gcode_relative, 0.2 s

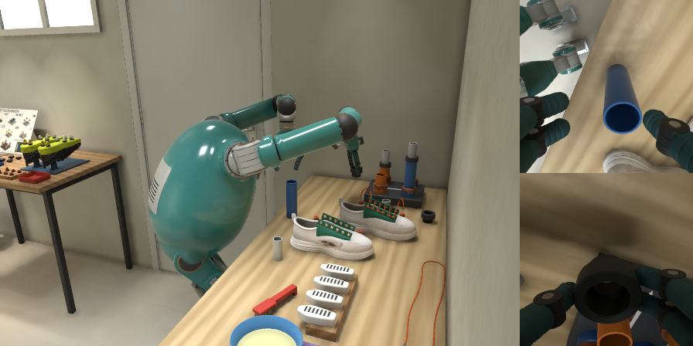R 597 -83 150, 18 -8 -98, 39 92 0, 41, tips 0 -30 145, 12 29 147, -12 29 146. L 282 -68 202, -6 -8 -99, 92 -38 -2, 57, tips 0 38 145, 12 -37 146, -12 -36 146. Base. Camera -364 -1478 710, 34 88 -32, 93 -36 -3

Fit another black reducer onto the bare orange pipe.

T1 G91 G1 X39.2 Y-12.3 Z15.7 A0.0 B0.0 C0.0 S26.6
T2 G91 G1 X3.9 Y-26.2 Z-9.1 A-0.3 B0.0 C0.0 S57.5
